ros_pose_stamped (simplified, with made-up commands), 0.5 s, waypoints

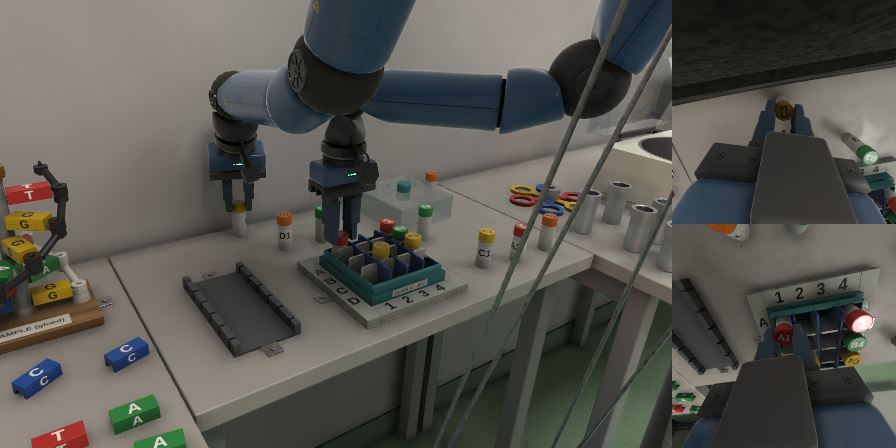R 419 85 79, 0 0 -100, 0 -100 0, 25. L 637 167 70, 30 -11 -95, -34 -94 0, 25. Base. Camera -217 525 452, 75 -51 -42, -55 -84 3
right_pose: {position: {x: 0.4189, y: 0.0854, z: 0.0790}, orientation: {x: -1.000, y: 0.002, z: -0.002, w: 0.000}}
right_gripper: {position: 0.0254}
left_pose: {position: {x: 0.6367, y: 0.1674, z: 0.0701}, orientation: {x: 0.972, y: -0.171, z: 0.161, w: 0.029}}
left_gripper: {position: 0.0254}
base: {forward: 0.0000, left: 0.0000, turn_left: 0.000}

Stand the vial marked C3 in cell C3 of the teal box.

right_pose: {position: {x: 0.4195, y: 0.0845, z: 0.0784}, orientation: {x: -1.000, y: 0.002, z: -0.001, w: 0.000}}
right_gripper: {position: 0.0384}
left_pose: {position: {x: 0.6367, y: 0.1676, z: 0.0696}, orientation: {x: 0.972, y: -0.171, z: 0.162, w: 0.029}}
left_gripper: {position: 0.0001}
base: {forward: -0.0001, left: 0.0000, turn_left: 0.000}
